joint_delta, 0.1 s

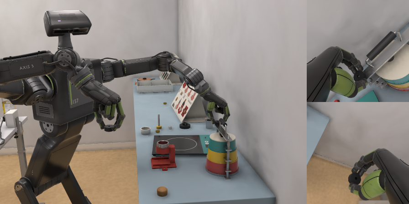R joints 137 67 -120 106 99 -63 17, 488 -300 350, 1 0 -100, 94 35 1, 21, tips 16 27 124, 25 63 126, 6 64 126, -11 43 56, -22 42 51. L joints 99 52 -104 91 -120 68 -109, 593 321 194, -1 2 -100, -92 -39 0, 19, tips 19 -31 123, 23 -64 124, 5 -66 125, -10 -40 62, -21 -39 56. Torso joints 460. Base. Camera 1086 -1016 664, -51 82 -26, 85 52 -3

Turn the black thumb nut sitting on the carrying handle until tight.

R497501498502497503501485t502518495i498489497m500491497r501499500l500500500 L498549499486605355210487t499495498i499502500m501503499r500500501l500500500 T503 B500500500
